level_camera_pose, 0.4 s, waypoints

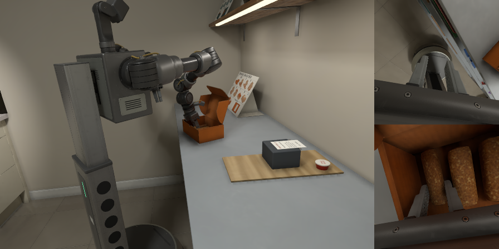R 24 465 1337, 28 93 23, 39 10 -91, 30. L -217 329 1555, 18 97 -13, 69 -22 -69, 32. Base. Camera 490, -2 31 95, 100 8 0
R506616584528593523539510409030 L446582639518597487569478431032 B500500500

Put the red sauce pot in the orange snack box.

R506615584528593523539510409036
